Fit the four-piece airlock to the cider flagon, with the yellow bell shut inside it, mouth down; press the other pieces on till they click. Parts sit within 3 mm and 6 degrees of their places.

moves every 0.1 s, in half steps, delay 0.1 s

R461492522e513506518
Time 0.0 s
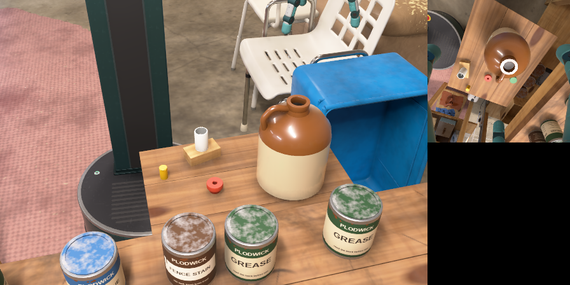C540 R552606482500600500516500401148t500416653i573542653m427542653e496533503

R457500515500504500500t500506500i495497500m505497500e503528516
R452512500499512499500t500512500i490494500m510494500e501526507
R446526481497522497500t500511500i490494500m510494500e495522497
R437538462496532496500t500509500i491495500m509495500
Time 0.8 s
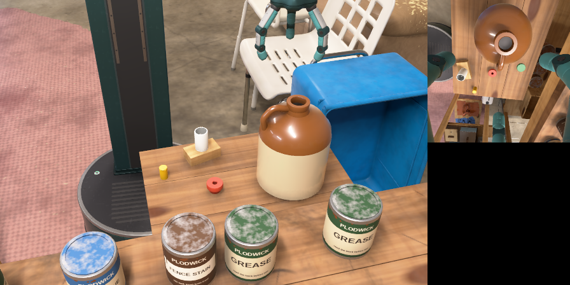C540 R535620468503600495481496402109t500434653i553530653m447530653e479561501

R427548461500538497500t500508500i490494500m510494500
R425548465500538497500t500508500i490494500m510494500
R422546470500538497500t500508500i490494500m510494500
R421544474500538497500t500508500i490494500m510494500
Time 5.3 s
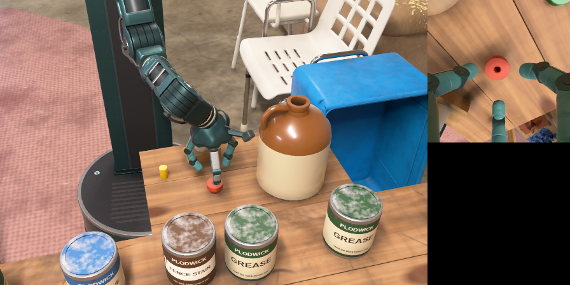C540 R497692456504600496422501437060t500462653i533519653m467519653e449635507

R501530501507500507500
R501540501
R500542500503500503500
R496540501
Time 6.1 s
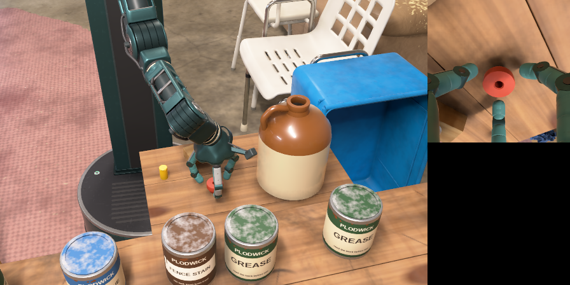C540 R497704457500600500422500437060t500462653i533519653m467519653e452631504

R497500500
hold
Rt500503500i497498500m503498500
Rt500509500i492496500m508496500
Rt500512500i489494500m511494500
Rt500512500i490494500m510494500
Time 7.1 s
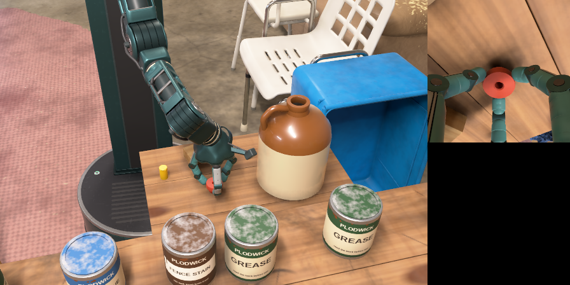C540 R497703457500600500422500437037t500473652i523513652m477513652e452631504

R499498501
R499482501
R499462501
R503438506501506499500
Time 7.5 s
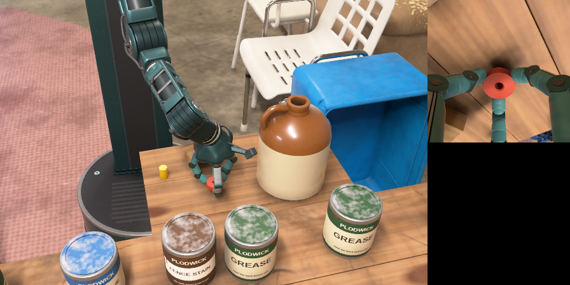C540 R497701457500600500422500437036t500474652i523513652m477513652e452632504

R508418512501512499500
R515406519500518500500
R523404525500524500500
R530404527501528499500
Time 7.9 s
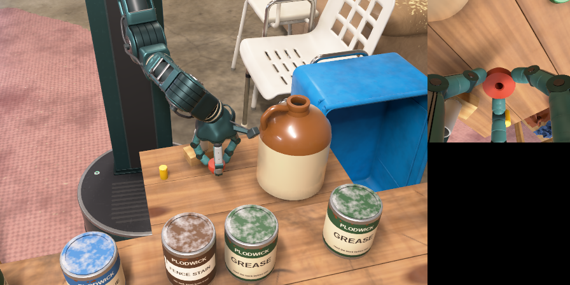C540 R499686459500600500418500443036t500474652i523513652m477513652e451634508

R534408529503530500500
R538408528503530500500
R544410525501530499500
R550414523501528499500
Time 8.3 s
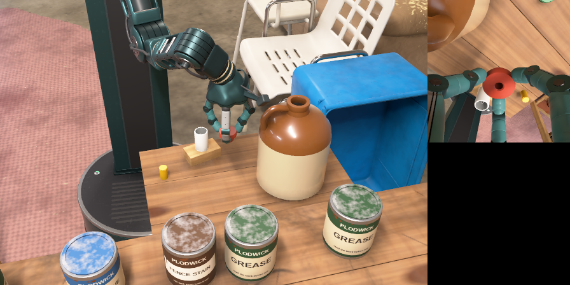C540 R508664465501600500407500464036t500474652i523513652m477513652e456634509

R556416520501528501500
R562422515501528501500
R570428510503528500500
R579440502501528499500
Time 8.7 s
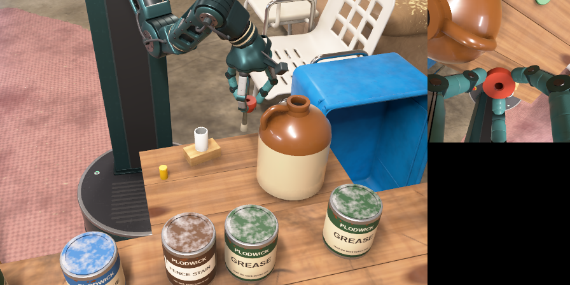C540 R519648469500600500402500481036t500474652i523513652m477513652e464629507

R585450496500526500500
R583466493500524500500
R573478491499522499500
R554490492499518499500
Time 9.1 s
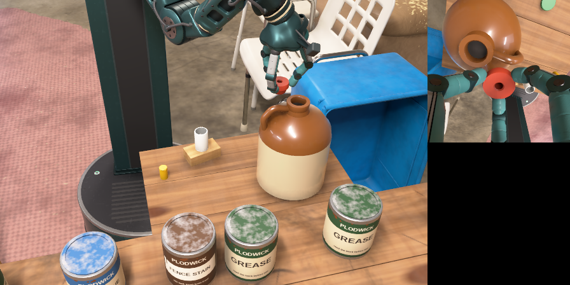C540 R536637468499600501400499500036t500474652i523513652m477513652e476618505

R534496493499512499500
R513500496
hold
hold
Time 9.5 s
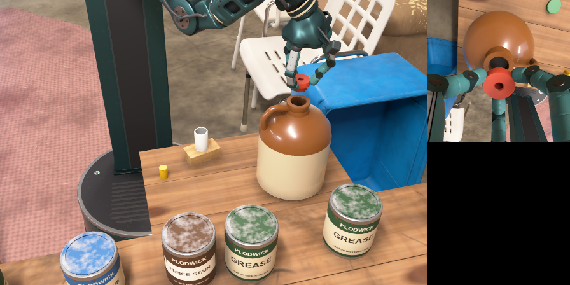C540 R545636467500600501400500509036t500474652i523513652m477513652e481613505

hold
hold
R494502500
hold
R494502500
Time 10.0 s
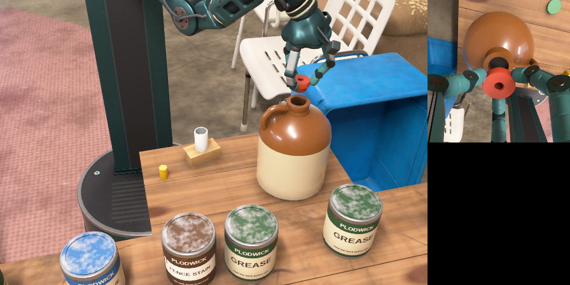C540 R545636467500600500400500509036t500474652i523513652m477513652e481613505

hold
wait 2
R496518501
R497534503
R497544503
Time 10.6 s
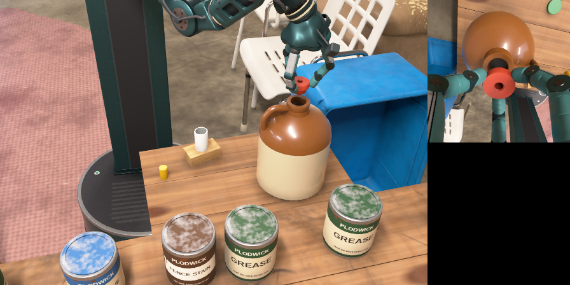C540 R545639467500600500400500509036t500474652i523513652m477513652e480615506

R499542501
R496538501
R496526501
R496514501
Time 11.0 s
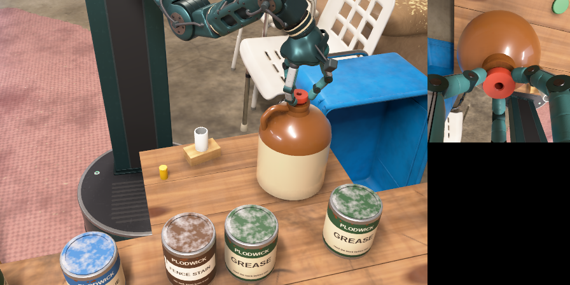C540 R545646467500600500400500509036t500474652i523513652m477513652e479618507

R496506501
hold
hold
Rt500506498i492495497m508495497
Rt500501500i499500500m501500500
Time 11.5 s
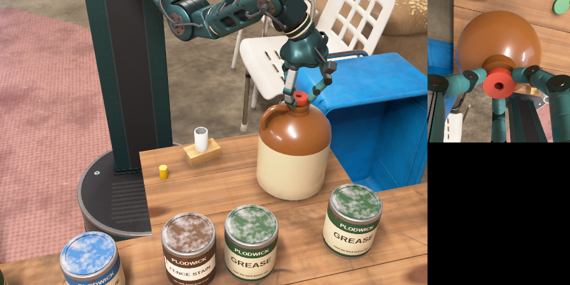C540 R545647467500600500400500509036t500474652i523513652m477513652e479618508

Rt500499500i501500500m499500500
Rt500499500i502501500m499501500
Rt500498499i502501500m498501499
R496502501501502499500t500498500i502501500m498501500
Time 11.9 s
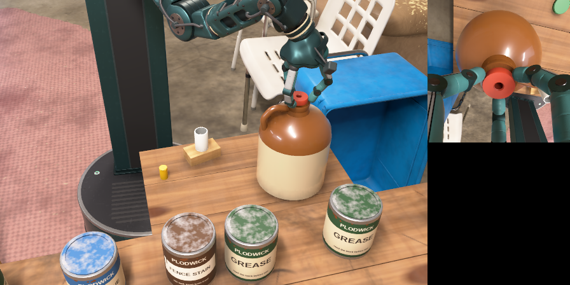C540 R545647467500600500400500509041t500471652i525514652m475514652e479619508

Rt500496500i503502500m497502500
Rt500498500
hold
Rt500499500m499501500
R496496498i501501501
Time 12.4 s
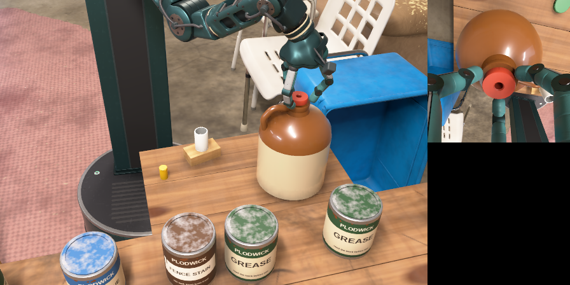C540 R545647467500600501400500510047t500469652i528516652m472516652e478619508

R496486498500500500500t500498501
R497476500
R496474501m499501500
R496480501
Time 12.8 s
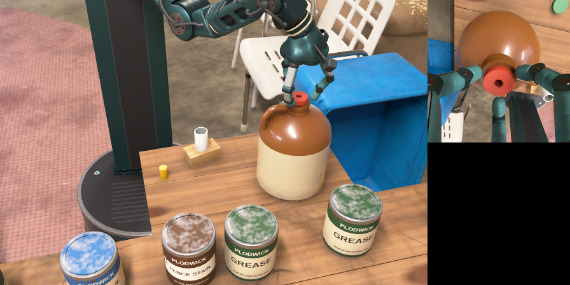C540 R545644467500600500400500510050t500467653i529517652m472516652e479617507

hold
hold
hold
Rt500506500i495497500m504498500
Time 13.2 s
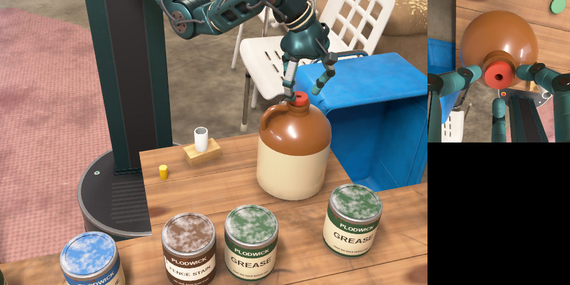C540 R545642467500600500400500510051t500466653i529517653m471517652e480616507

Rt500512500i490494500m509495500
Rm510494501
Ri495497500m504498500
Rt500501500i499499500m501499500
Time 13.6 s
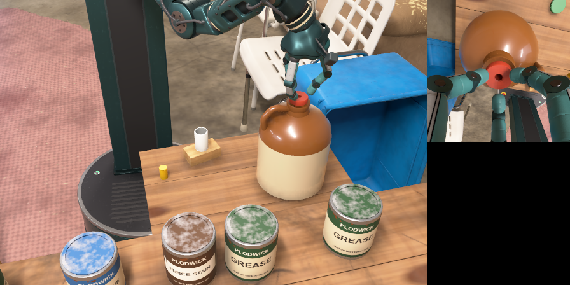C540 R545642467500600500400500510029t500478653i520511653m479512653e480616507

Rt500505498i494497497m505497497
R496504501t500501500i499499500m502499500
R497512500
R497518500500500500500t500498501
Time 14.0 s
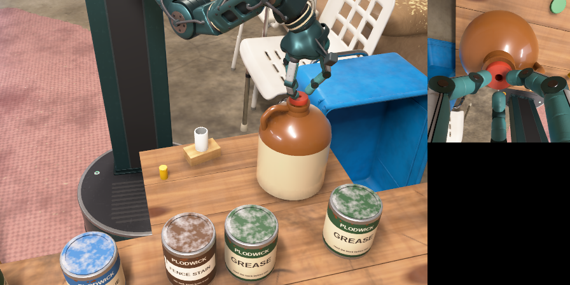C540 R545643467500600500400500510025t500480652i518510652m481511652e479617507

R496518501
R496520501
R496524501m501499500
R496526501
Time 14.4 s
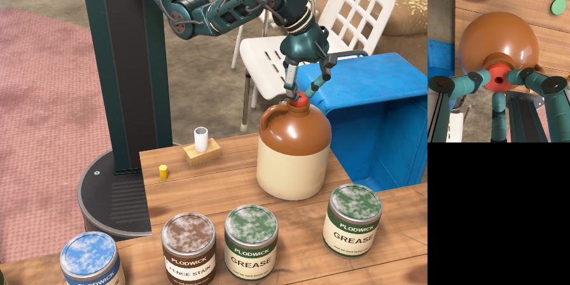C540 R545644467500600499400501509026t500479652i518510652m481511652e479617507

R496528501t500499500
R496530501i501501502
Rm502499500
hold
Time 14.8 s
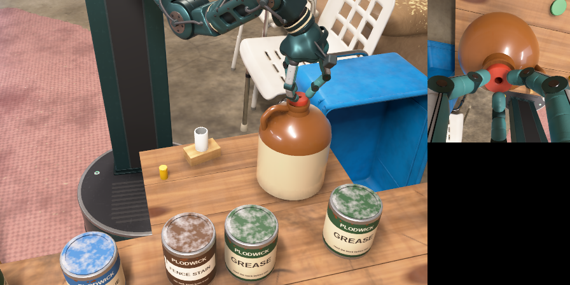C540 R545644467501600499400501510026t500479652i518510651m480511652e479617507

Ri502501503
hold
R496520501t500492500i509505503m496502500
R496504501t500484500i516509503m490506500
R491486502i520511503m486508500
R483470505t500493500i521512502m491505500
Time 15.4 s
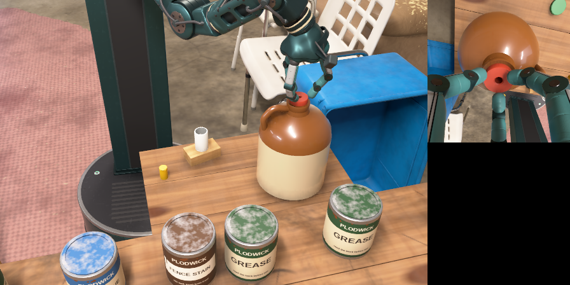C540 R545644467499600500400499509044t500467652i525514653m475515652e479617507

R461462516t500499500i504502499m497502500
R433472527t500501500i496498499
R414492536
R406514536
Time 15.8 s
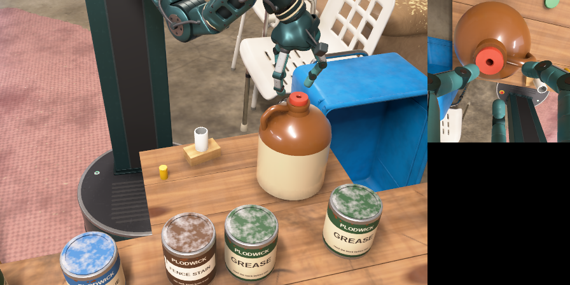C540 R538638470500600500400500509058t500464652i535520653m469518652e477620507

R407536535
R409550530
R412560531
R418564528
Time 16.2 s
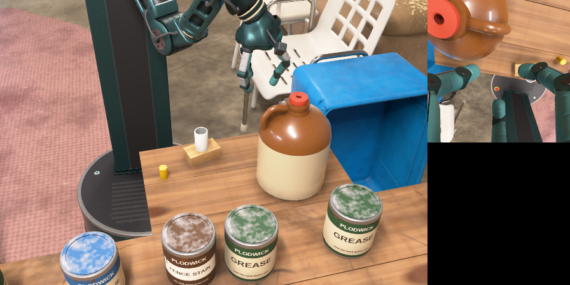C540 R520643478501600500400501510055t500464652i532518653m469518652e465632513

R421568525
R424570523
R425574524
R426578523
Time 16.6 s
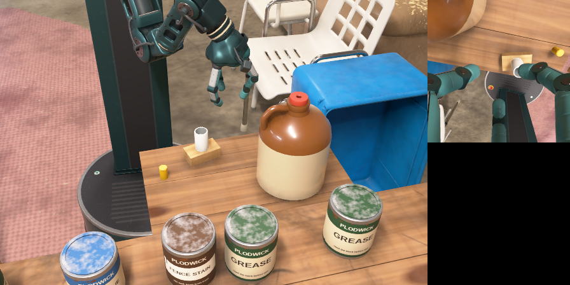C540 R502659484500600500400500510055t500464652i532518653m469518652e448645527

R434576522
R445572517
R461560511
R477546504
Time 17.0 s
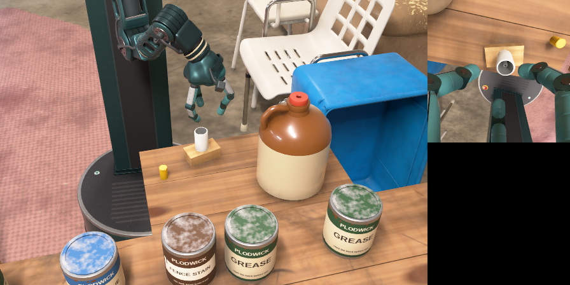C540 R490674489500600500400500510055t500464652i532518653m469518652e438650540

R490530501
hold
R496504498
R496502498
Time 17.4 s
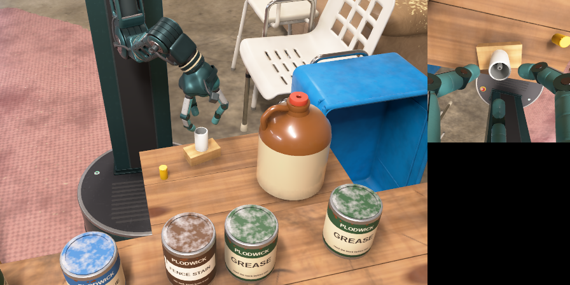C540 R488679489500600500400500510055t500464652i532518653m469518652e436650542

hold
R496510498
R495524497
R495540497
R496554496
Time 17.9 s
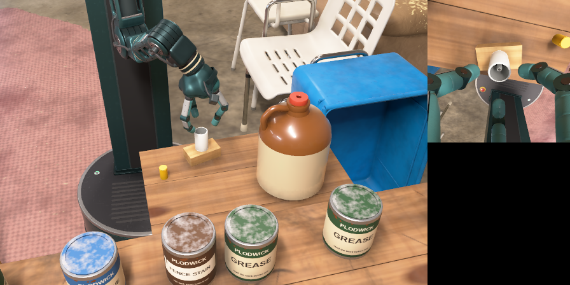C540 R488682489500600500400500510055t500464652i532518653m469518652e435650543

R497558497
R496554498
R494544500
R496534498
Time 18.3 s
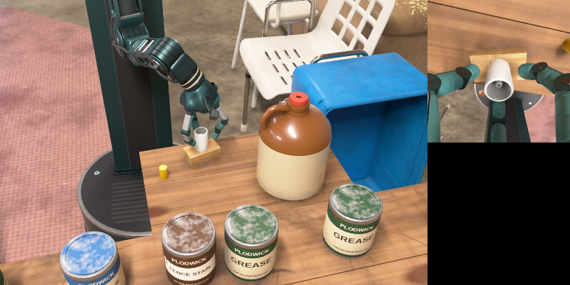C540 R488693489500600501400500510055t500464652i532518653m469518652e434651546

R496524498
hold
hold
hold
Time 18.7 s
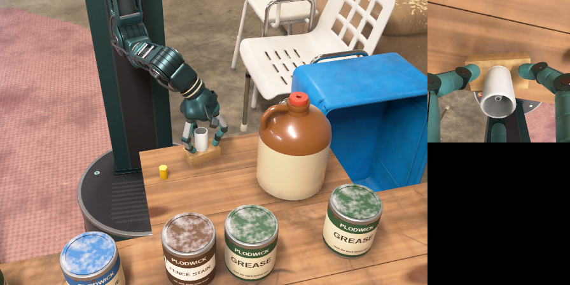C540 R488696489500600500400500510055t500464652i532518653m469518652e434651546

hold
Rt500503500i497498499m502499500
Rt500508500i492495499m507496500
Rt500512500i489494500m510494500
Rt500512500i490494500m510494500
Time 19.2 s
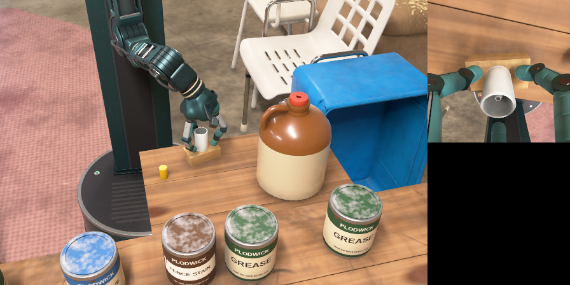C540 R488696489500600500400500510045t500470652i527515652m473516653e434651546

Rt500503499i497498499m504498499
Rt500510495i486492493m514492493
Rt500520490i475485485m526485485
Rt500525487i469482479m531482479
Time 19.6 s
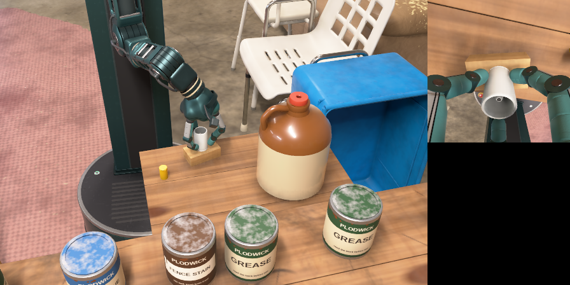C540 R488696489500600500400500510030t500477651i520512651m480512651e434651546

R497498500i470483480
R497482500m530483480
R499462499
R503436495
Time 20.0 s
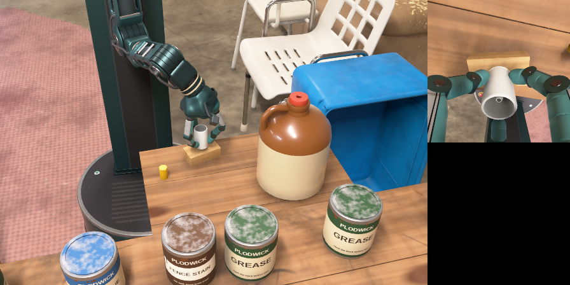C540 R488692489500600500400500510028t500478651i520511651m480511651e434651546

R513418491
R532410485
R548410479
R558412475500500500500
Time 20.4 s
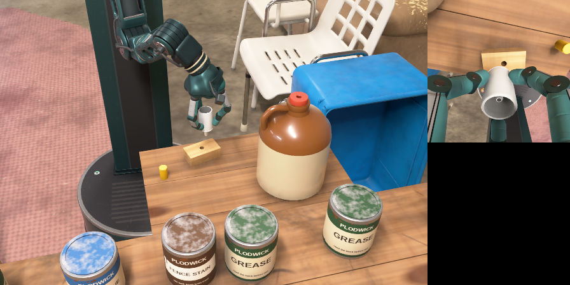C540 R493676487500600500400500510028t500478651i520511651m480511651e438650539

R561416475
R564418475
R565420474
R567420473
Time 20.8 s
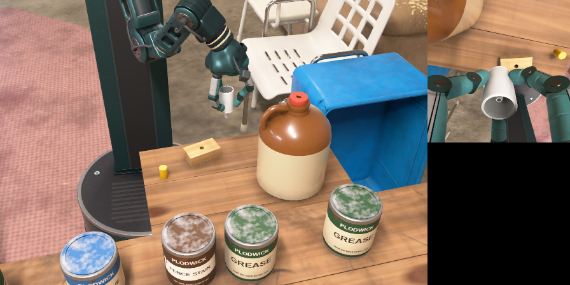C540 R507658482500600500400500510028t500478651i520511651m480511651e451643525

R565422471
R568424471
R571426471
R575430470
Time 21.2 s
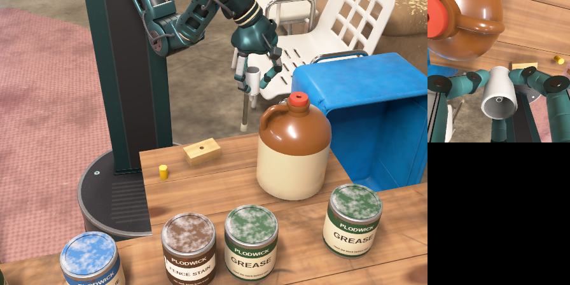C540 R524640475500600500400500510028t500478651i520511651m480511651e469628510

R577438469
R577454469
R570472473
R551490479
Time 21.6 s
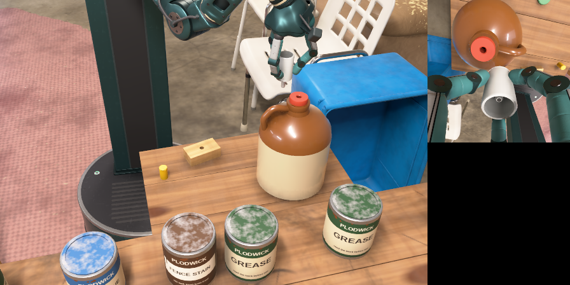C540 R540630469499600500400499510028t500478651i520511651m480511651e480614504

R533504486
R513508491499502499500
R500504497
hold
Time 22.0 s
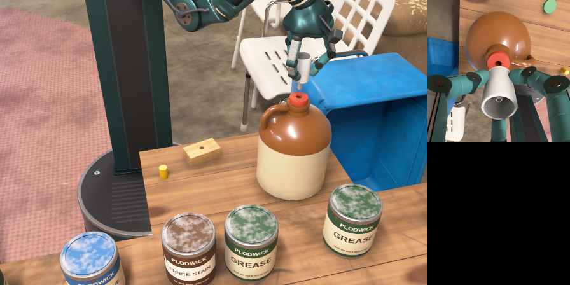C540 R545630467499600500401499510028t500478651i520511651m480511651e483610504

hold
R497518500503500497500
R497534500504500499500
R497544500
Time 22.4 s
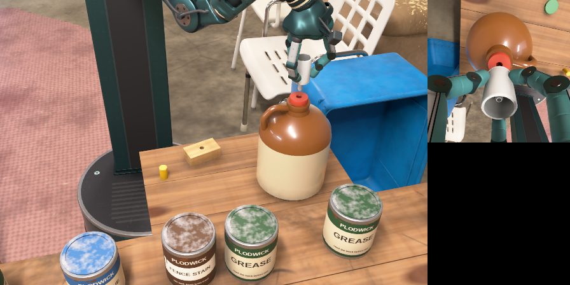C540 R546632467500600501401500510028t500478651i520511651m480511651e482611504

R497540500501500499500
R496534501i472483481
R494526500
R496518501
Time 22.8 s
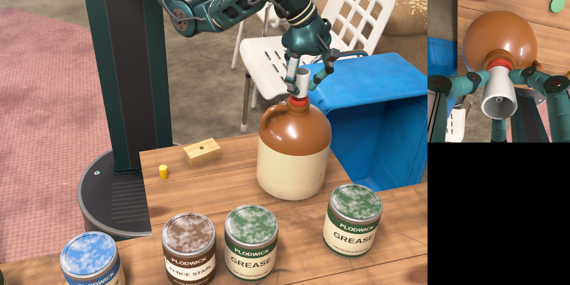C540 R546640467500600502401500510028t500478651i520511651m480511651e480615506

R496516501
R496516501
R496522501
R497526500
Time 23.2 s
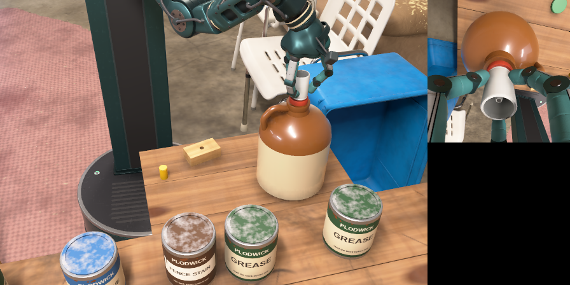C540 R546641467501600501401501510028t500478651i520511651m480511651e480616506

R497530500
R497530500
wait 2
R497518500
R497508500
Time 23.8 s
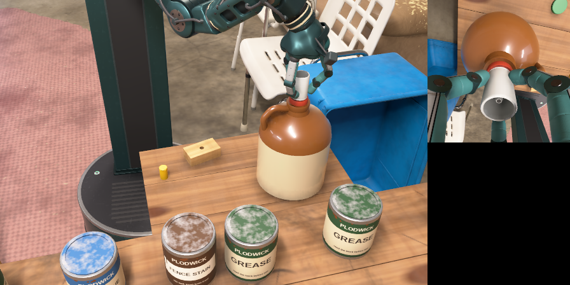C540 R546642467502600501401501510028t500479651i520511650m480511651e480616506

R497500500
R497496500
R497494500
hold
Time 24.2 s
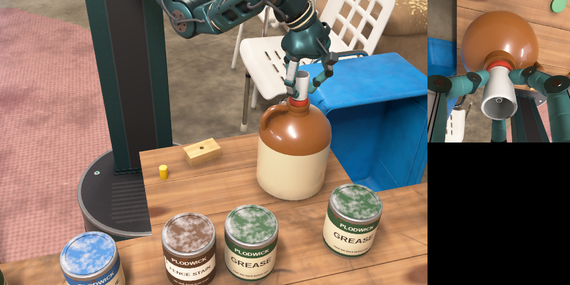C540 R546641467500600502401500510028t500478651i520511651m480511651e480616506

hold
Rt500512495i484491492m516491492
R497496500500498500500t500499500i499500500m501500500
Ri501500500m499500500
R496498501500496500500t500499500i501501500m499500500
Rt500499499i501501499m499500499
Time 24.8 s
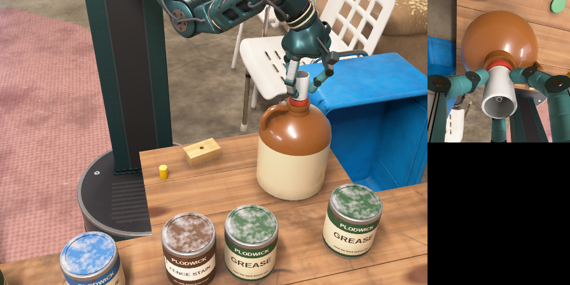C540 R546641467500600502400500509032t500476651i521512652m478513652e480615506

R494500500501498499500t500498499i501501499m499501499
R494500500501498499500t500496499i503501499m497502499
R496498501t500497500i502501500m498501500
R496482501500498500500t500497501i502501501m498501501
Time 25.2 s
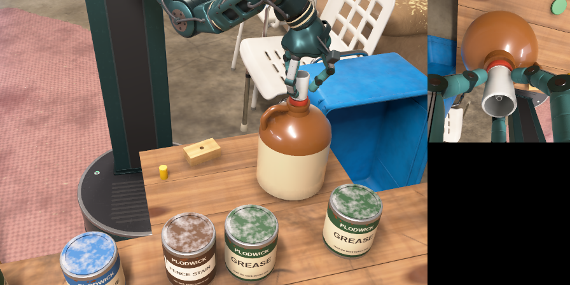C540 R546640467500600502400500507037t500474650i523513651m477514651e480615505

R497462500t500497501i502501501m498501501
R496444498t500497501i502501501m498501501
R492436500t500498501i502501501
R477442499500502497500
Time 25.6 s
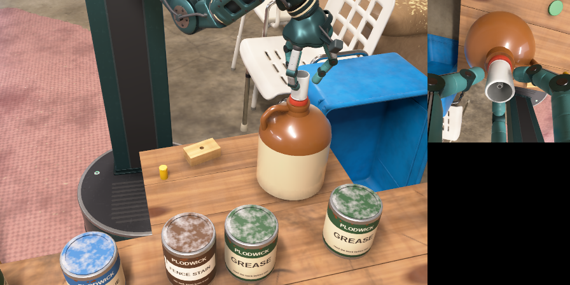C540 R546632467500600501400500506044t500470652i526515652m474515652e482610503

R456458499500504494500
R425480497500508492500t500499500
R400498496500510492500
R390522497500510494500
